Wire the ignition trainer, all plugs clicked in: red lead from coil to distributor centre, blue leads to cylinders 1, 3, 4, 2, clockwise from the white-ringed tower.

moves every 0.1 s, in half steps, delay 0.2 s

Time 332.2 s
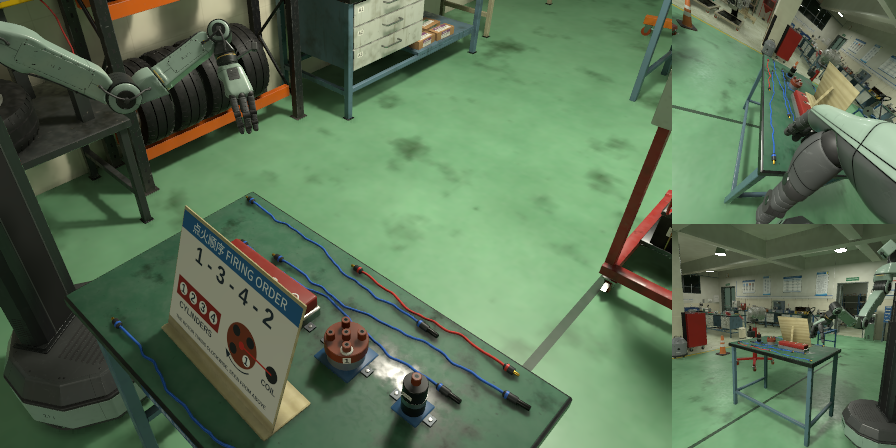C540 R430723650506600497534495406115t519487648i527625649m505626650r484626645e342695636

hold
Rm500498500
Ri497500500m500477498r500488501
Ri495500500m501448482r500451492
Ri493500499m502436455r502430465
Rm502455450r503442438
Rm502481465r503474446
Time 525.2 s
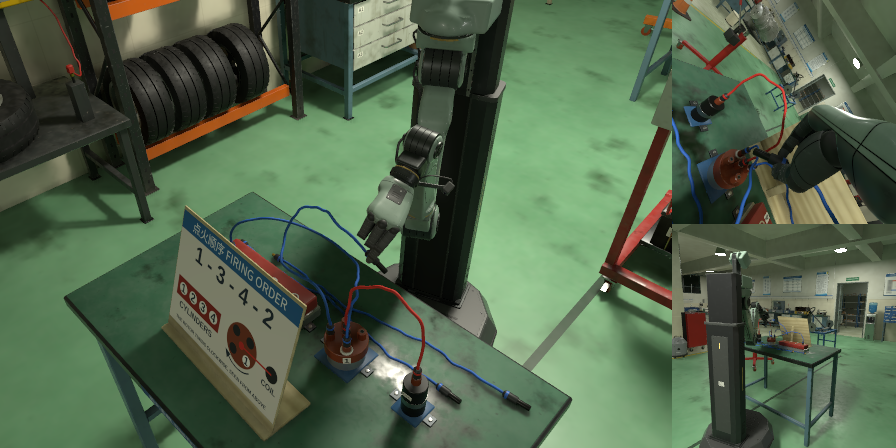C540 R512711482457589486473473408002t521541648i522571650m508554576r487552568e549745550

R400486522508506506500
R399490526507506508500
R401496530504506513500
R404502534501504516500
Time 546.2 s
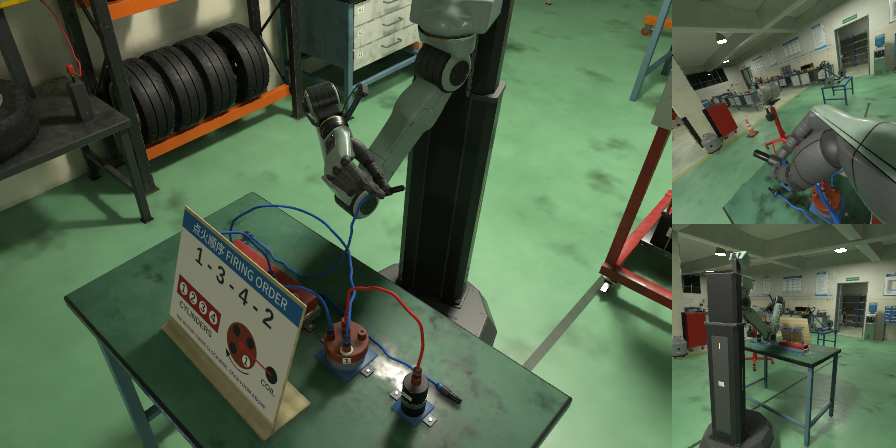C540 R520675499569558457459482411002t522541648i521570650m508554576r487552568e507732565

R463412549483496520500
R461412550486496521500
R456416547489500524500
R449422545491506526500t502526490i505474488
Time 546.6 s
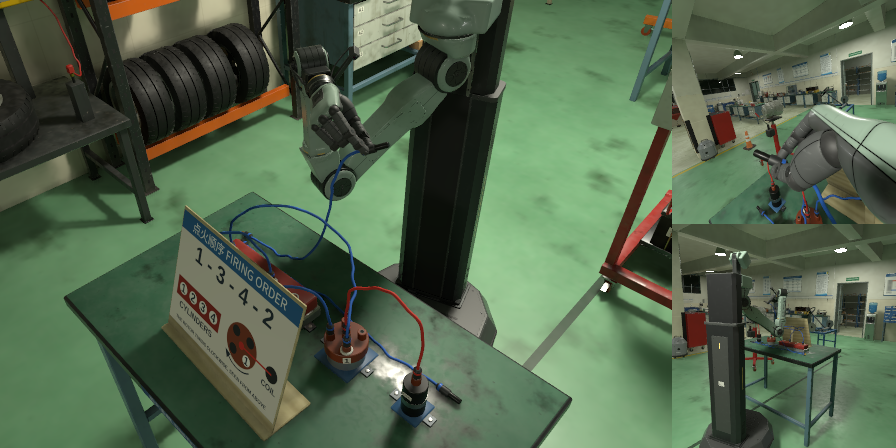C540 R511656510561561450465465413002t522541648i521570650m508554576r487552568e491717570

R438434538494510527500t502527489i505472487
R429450528497512530500t502524491i505475489
R425472515498512534500t502527490i504472488
R426492504500510535500t503529488i502471486
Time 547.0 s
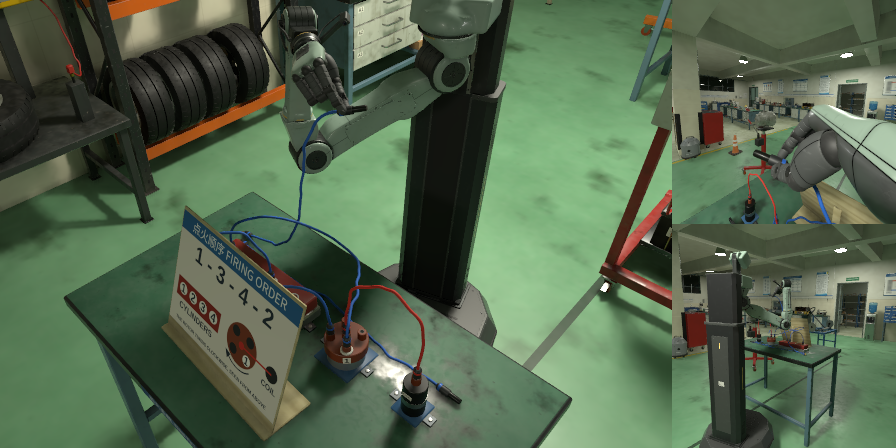C540 R498640519545570444469453417002t521541648i524570650m508554576r487552568e479701578

R431510492502506535500
R437522484505502536500t506528489
R440530481507498538500i505471487
R445536477507494536500
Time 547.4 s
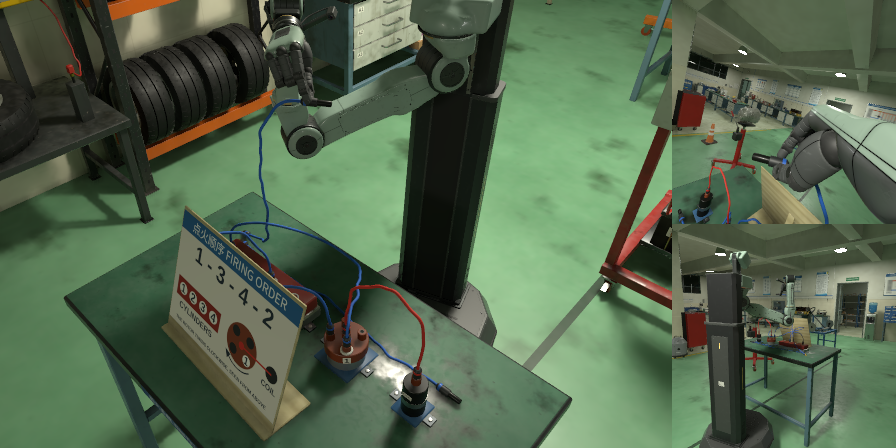C540 R480640519522579442479446418002t519541648i522570650m508554575r487552568e477698579

R449540476505490536500
R451542477505486536500
R456544478506484534500
R460548479506482532500
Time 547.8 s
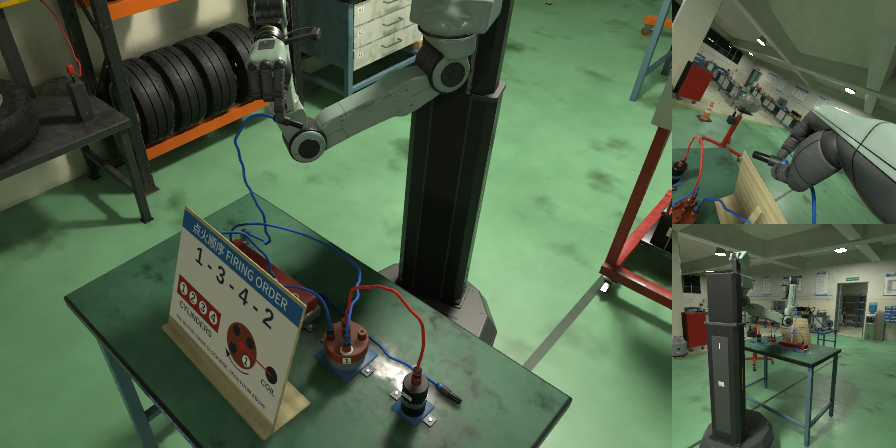C540 R467648514503585447499447415002t521541649i522569650m508554575r487552568e479700576

R463550480497484530500
R467552481488486531500t504526490i504474489
R472560483484488530500t504528489i504473488
R476570482482490531500t504521493i503479492r500500499
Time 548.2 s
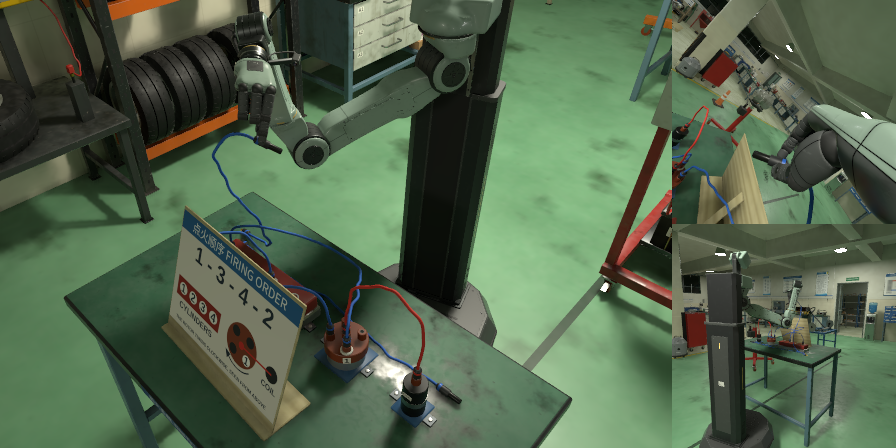C540 R458659509490584446522449417002t521540649i522569650m508554575r487552568e482707576

R482584481483492532500t504522492i503478491
R489594478485494532500t502515495i501485494m500500499
R502602480489496533500t501513496i502487495
R516604483493500531500
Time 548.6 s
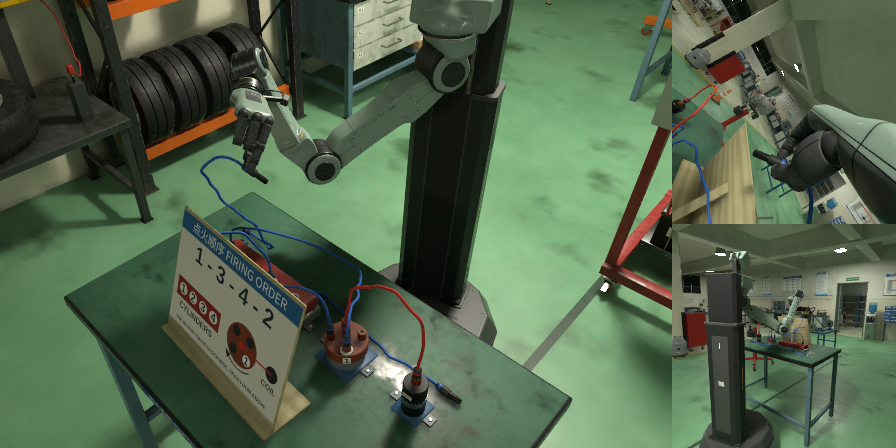C540 R452675504475572435541447426002t523540649i521570650m508554575r487552567e492724579

R529602485495502531500m500500501
R538602486499506532500t501517495i503484495
R544600487503508530500t500515495i502485495
R546598488504510528500t500518494i503482494
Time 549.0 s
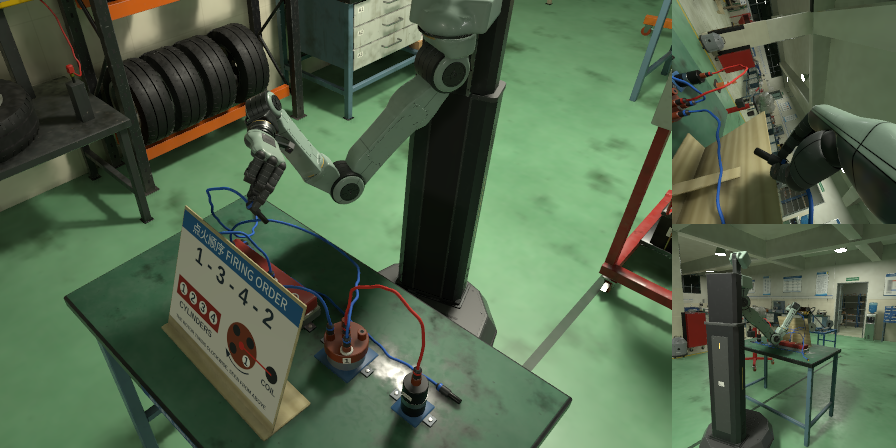C540 R456698501459560431553454429003t523540649i521570650m508554575r487552567e512743582

R549598489506510527500t500521493i504479492
R547598490508510527500t500524491i504476490
R543594489510510526500t500526490i504473489
R539588490509510524500t501529488i506471487
